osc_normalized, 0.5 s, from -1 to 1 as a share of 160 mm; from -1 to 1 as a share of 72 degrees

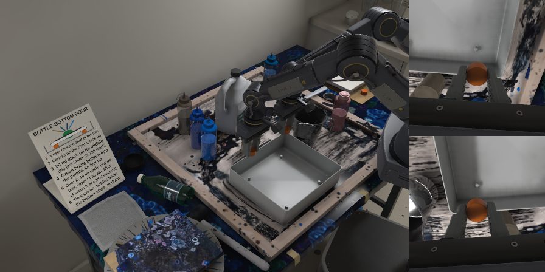R 477 202 932, -1 -1 -100, 29 96 -1, 29. L 529 370 934, 0 0 -100, 30 95 0, 29. Base. Camera 127 1318 1854, 40 -65 -64, -85 -53 0

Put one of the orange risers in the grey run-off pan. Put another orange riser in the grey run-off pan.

[-0.004, 0.000, -0.206, 0.001, -0.003, 0.000, 0.72, -0.004, -0.002, -0.214, 0.000, 0.000, 0.000, 0.73, 0.000, 0.000, 0.000]
